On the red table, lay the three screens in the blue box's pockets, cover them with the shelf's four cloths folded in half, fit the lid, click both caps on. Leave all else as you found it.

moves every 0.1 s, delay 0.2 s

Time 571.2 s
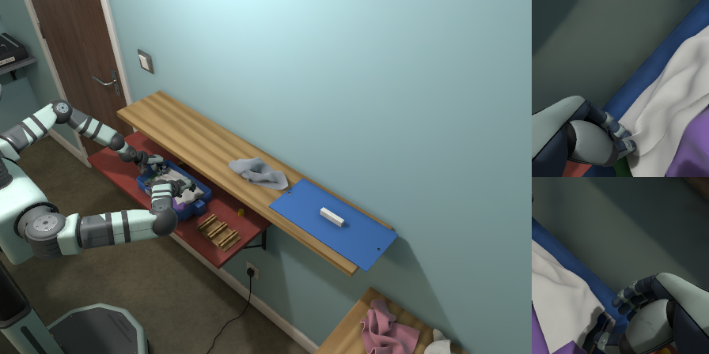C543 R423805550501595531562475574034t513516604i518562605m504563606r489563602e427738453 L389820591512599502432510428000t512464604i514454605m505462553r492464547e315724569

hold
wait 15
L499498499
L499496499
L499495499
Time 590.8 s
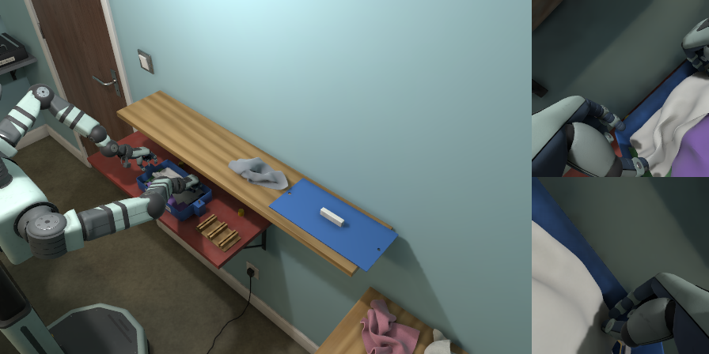C543 R429821568521595524560468573000t513531605i513548606m505537562r491534556e413747476 L381802583524597504433520428026t513487605i513434605m505464562r492466555e302711572

R499504499
R499505499
R500505499
R500504499
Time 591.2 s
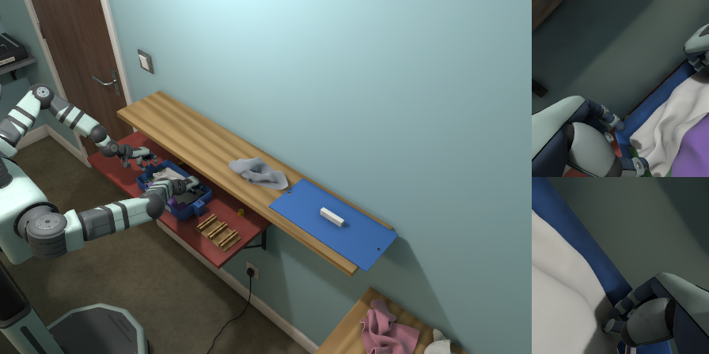C543 R429823568521595524560468573000t513531605i513548606m505537562r491534556e412749476 L381802583524597504433520428026t513487605i513434605m505464562r492466555e302711572

R499499498
hold
hold
R500499499
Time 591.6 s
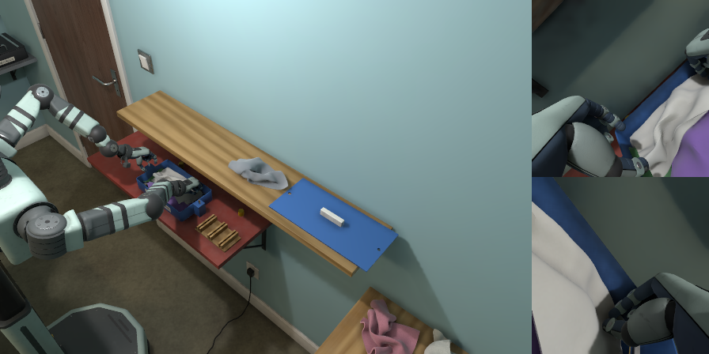C543 R429824568521595524560468573000t513532604i513548606m505537562r491534556e412749477 L381801583524597504433520428026t513487605i513434605m505464562r492466555e302711572

hold
Rt499498500
hold
R501500497
R502500496
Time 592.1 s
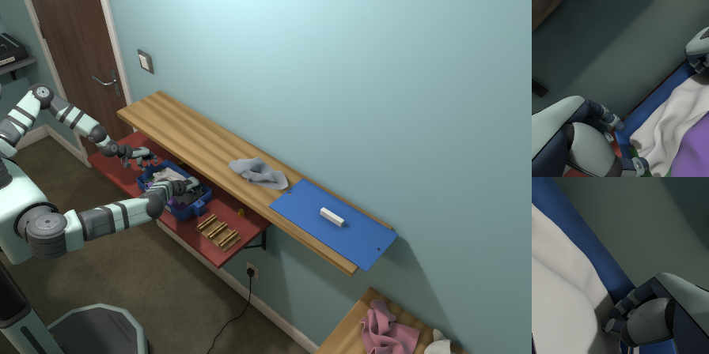C543 R429824568521595524560468573000t513531604i513548606m505537562r491534556e412749477 L381802583524597504433520428026t513487605i513434605m505464562r492466555e302711572

R503500495
R503500495
R503500495
R503500496t500498501
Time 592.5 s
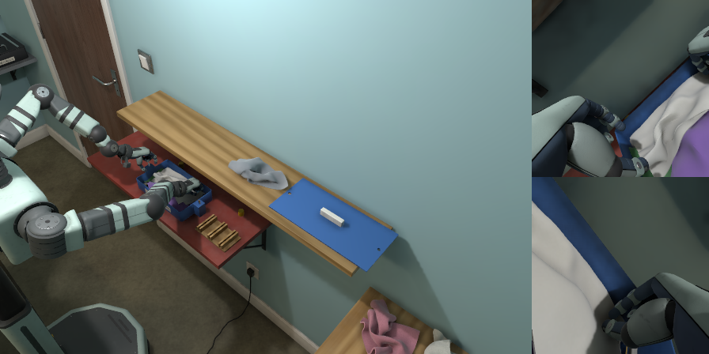C543 R430824567521595524560468573000t513531604i513548606m505537562r491534556e413749476 L381802583524597504433520428026t513487605i513434605m505464562r492466555e302711572

R503500496
R503500495
R503501495
R503500495
